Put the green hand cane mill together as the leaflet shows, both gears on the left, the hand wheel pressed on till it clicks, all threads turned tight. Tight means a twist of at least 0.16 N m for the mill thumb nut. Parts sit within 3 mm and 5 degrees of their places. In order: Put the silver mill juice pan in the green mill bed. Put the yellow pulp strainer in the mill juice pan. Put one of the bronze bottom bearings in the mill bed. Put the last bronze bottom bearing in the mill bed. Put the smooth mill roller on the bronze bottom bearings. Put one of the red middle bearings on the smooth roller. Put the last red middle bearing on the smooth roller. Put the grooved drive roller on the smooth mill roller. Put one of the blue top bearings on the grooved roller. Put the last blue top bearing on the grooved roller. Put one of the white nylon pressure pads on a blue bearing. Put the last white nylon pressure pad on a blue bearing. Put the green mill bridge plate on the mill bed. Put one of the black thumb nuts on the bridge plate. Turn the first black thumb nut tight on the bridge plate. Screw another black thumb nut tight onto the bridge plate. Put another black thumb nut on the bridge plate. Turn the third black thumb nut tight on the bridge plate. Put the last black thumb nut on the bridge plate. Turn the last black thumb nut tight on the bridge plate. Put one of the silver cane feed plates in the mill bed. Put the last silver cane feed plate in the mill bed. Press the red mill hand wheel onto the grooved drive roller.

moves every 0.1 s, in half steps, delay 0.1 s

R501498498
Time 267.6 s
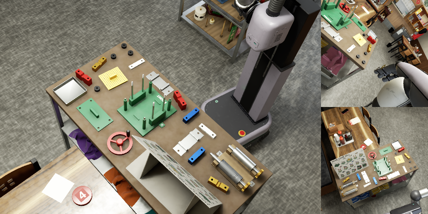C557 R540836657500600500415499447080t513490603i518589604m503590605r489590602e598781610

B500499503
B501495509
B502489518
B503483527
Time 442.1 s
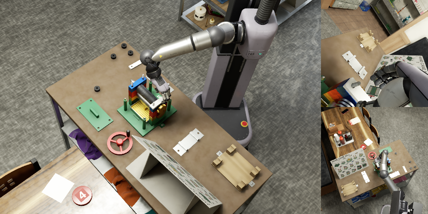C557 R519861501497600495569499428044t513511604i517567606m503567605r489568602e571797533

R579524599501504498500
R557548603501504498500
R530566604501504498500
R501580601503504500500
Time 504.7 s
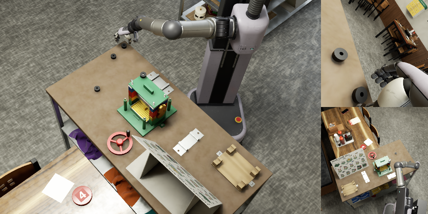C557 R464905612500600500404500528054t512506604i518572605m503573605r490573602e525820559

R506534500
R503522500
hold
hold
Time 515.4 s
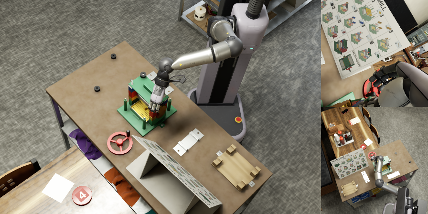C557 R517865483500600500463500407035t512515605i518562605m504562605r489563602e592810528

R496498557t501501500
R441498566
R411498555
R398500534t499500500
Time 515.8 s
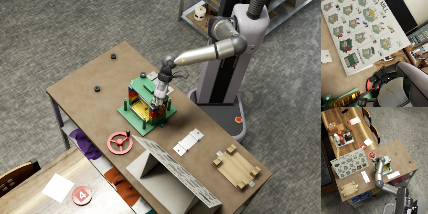C557 R509864491500600500464500407038t513516605i518565606m505569606r490567602e588807530

R409502512m499494499r499491499
R450500481m499495500r500497500
R503498450r500499500
R562498437r500501500
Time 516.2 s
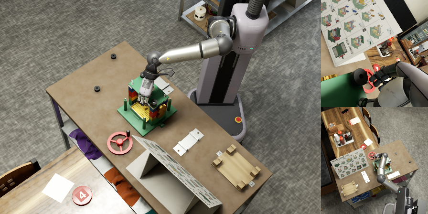C557 R500865490501600500463500407034t513516604i518562605m503562605r490562602e578809529

R595498444e579512494
R604498473m500501500e591506501
R595496497t511511501e583500507
R547498532t504506500
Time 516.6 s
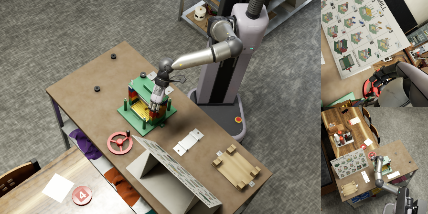C557 R517865484500600500463500407035t512515605i518562605m503563606r489563602e592810528

R496498557t501502500
R443498564
R411500555
R398500534t500499500
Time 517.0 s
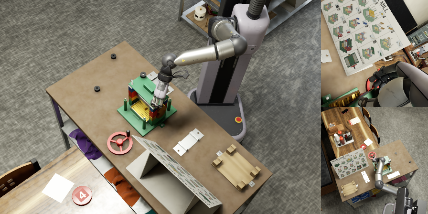C557 R512865491500600500464500407036t513517605i518562605m504568606r490570603e588808529

R407500513m499494499r499491499
R450500481m500495499r500498500
R504498449
R560498436
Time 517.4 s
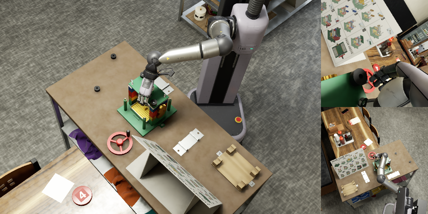C557 R502865488500600500463500407034t513516605i518562605m504562605r490563602e578810528

R595496444
R604498473m500501500
R595496497t511511501
R547500532t504506500
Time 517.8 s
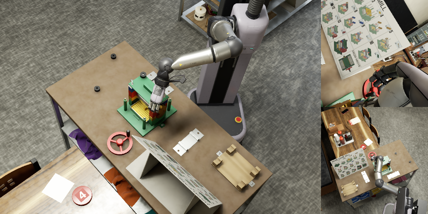C557 R518865484499600500463500407035t513515605i518562605m504563605r490563602e592810528

R496498557t501502500
R443498564t499500500
R411498555
R398500534
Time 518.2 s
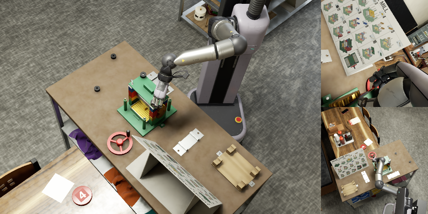C557 R509865491500600500464500407038t513516605i518565606m505569606r490566602e588807529

R409500512m499494499r499492499
R452498480r500498500
R504496449
R562498437
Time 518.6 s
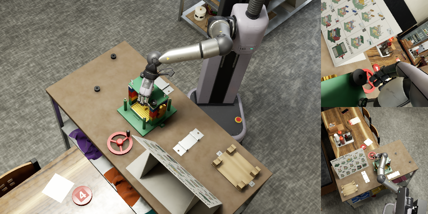C557 R502865488500600500463500407034t512516605i518562605m504562605r490563602e578809528

R595498447e577514492
R604498473
R593498495t512511500
R546500529t505506500
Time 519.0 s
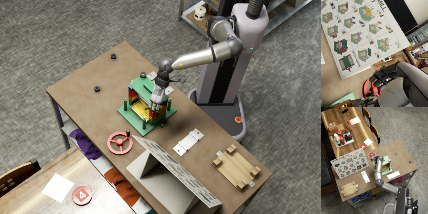C557 R517865483500600500463500407035t512515605i518562605m504562605r490563602e592810528

R494498553t501502500
R443498561t499500500
R412498554t499499500
R407500529
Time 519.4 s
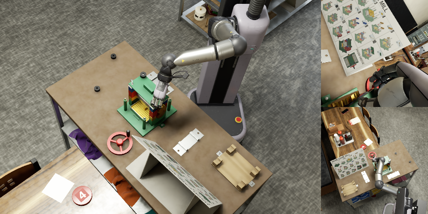C557 R509865491500600500464500407037t513516605i518564605m504568606r490566603e588808529

R420500508r499493499
R453498497r500498500
R482498493r499500500
R500498494r500501500
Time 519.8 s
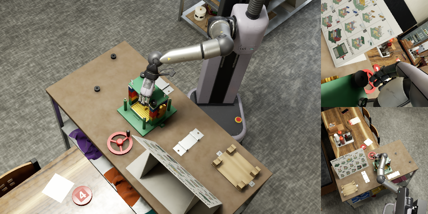C557 R501865491500600500463500407034t513516605i518562605m504562605r489562602e578809529

hold
hold
R511498481
R528498461
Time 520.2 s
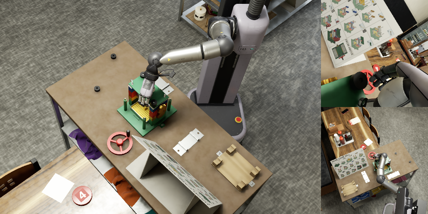C557 R501865490500600500463500407034t513516605i518562605m504562605r490563602e579809528

R558498450
R583498455
R597498475t507505500
R590498496t510512500
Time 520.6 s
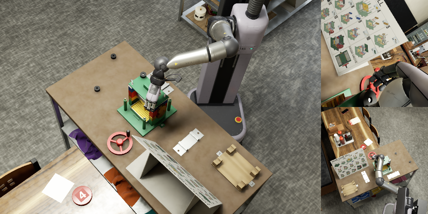C557 R515865483500600500463500407036t512514605i518562605m504562605r490563602e589810528

R545498530t503505500
R494498553t500501500
R441498560
R411498553
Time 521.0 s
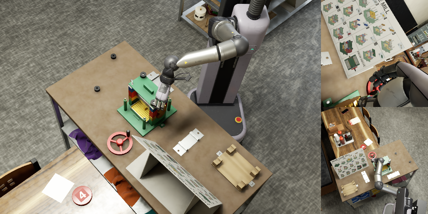C557 R513865490500600500463500407034t513516604i518562605m504563605r491569603e592808530

R401498534
R412500514r499494499
R455498482r500498500
R505498451
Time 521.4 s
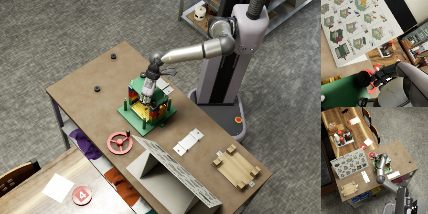C557 R500865492501600500463500407034t513516604i518563605m504562605r489562602e578809529

R560498438r500501500e547518488
R595498447e579514491
R604498473
R596498495t512510501
